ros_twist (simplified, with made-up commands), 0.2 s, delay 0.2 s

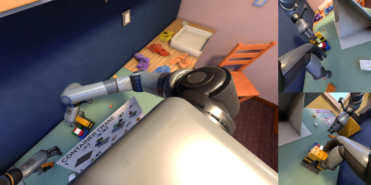R 475 122 100, 0 2 -100, -38 92 2, 26, tips 16 24 124, 25 65 124, 6 66 124, -14 43 56. L 373 323 94, 0 0 -100, -44 90 0, 50, tips 17 -13 124, 27 -80 125, 6 -80 124, -13 -40 66. Base. Camera 100 -45 737, 38 -34 -86, -66 -75 0

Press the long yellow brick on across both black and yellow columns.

right_twist: {linear: {x: 0.001, y: 0.002, z: 0.003}, angular: {x: 0.00, y: 0.00, z: 0.00}}
right_gripper: {position: 0.010}
right_thumb: {thumb_x: 0.000, thumb_y: 0.000, thumb_z: 0.000}
right_index: {index_x: 0.000, index_y: 0.000, index_z: 0.000}
right_middle: {middle_x: 0.000, middle_y: 0.000, middle_z: 0.000}
right_ring: {ring_x: 0.000, ring_y: 0.000, ring_z: 0.000}
left_twist: {linear: {x: 0.000, y: 0.000, z: 0.000}, angular: {x: 0.00, y: 0.00, z: 0.00}}
left_gripper: {position: 0.050}
left_thumb: {thumb_x: 0.000, thumb_y: 0.000, thumb_z: 0.000}
left_index: {index_x: 0.000, index_y: 0.000, index_z: 0.000}
left_middle: {middle_x: 0.000, middle_y: 0.000, middle_z: 0.000}
left_ring: {ring_x: 0.000, ring_y: 0.000, ring_z: 0.000}
cmd_vel: {linear: {x: 0.000, y: 0.000}, angular: {z: 0.00}}
